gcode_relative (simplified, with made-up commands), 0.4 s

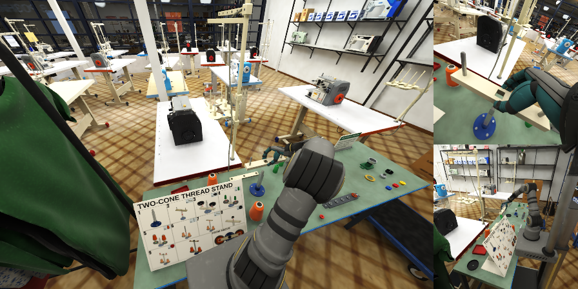R 388 -276 246, 4 43 -90, 100 -8 1, 27, tips 13 19 104, 17 58 105, 3 58 105. Base. Camera 19 127 763, 72 -27 -64, -36 -93 0

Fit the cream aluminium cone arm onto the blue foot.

G91 G1 X2.0 Y0.8 Z-17.3 A0.0 B0.0 C0.0 S12.1
M100 (base) -0.2 -0.4 0.0
